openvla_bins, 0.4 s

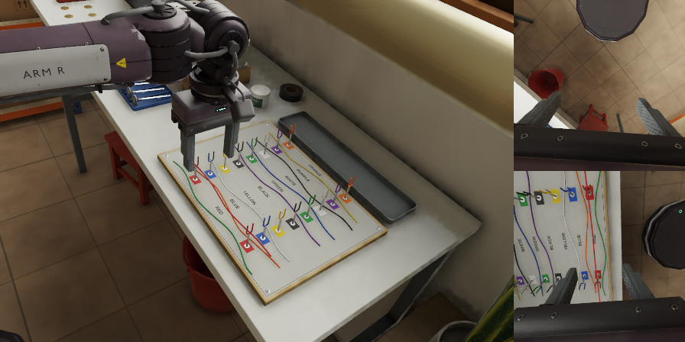R -78 -25 654, -12 73 67, -82 31 -49, 64. L -522 -229 605, -12 73 67, -98 -21 5, 110. Camera 1354, 12 -73 -67

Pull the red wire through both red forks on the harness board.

134 120 92 128 128 128 149 128 128 128 128 128 128 255
